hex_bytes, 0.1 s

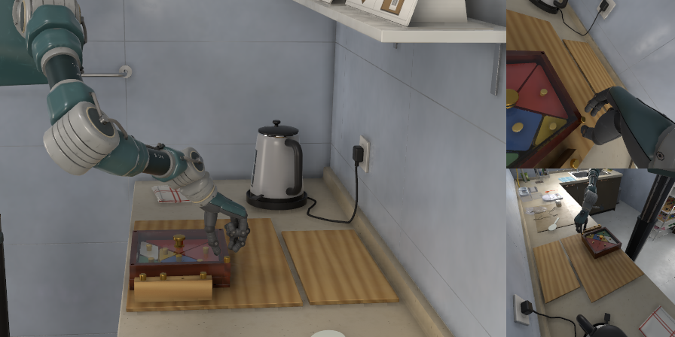R -49 640 1636, 4 100 -3, 83 -2 56, 26, tips 15 26 125, 24 67 126, 6 67 125, -10 40 66, -22 40 58. Base. Camera 744, 0 27 96, 100 -2 0

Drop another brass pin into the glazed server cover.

7AC73681480E83F880BC1800800800800800800800800800800800800800800800800800800
